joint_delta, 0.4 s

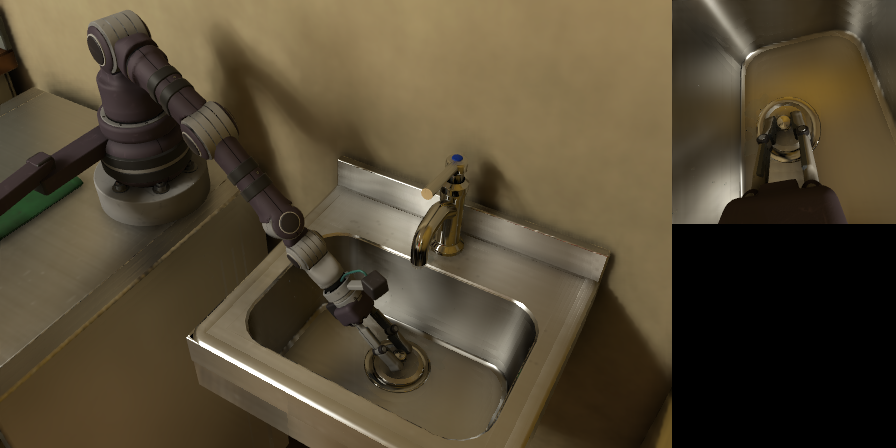R joints 15 101 16 42 -4 -3 153, 447 -31 778, 69 6 -72, 8 -100 0, 19. Camera 688 -552 1513, -40 63 -66, 85 53 -1

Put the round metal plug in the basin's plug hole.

R500500500500500499500514
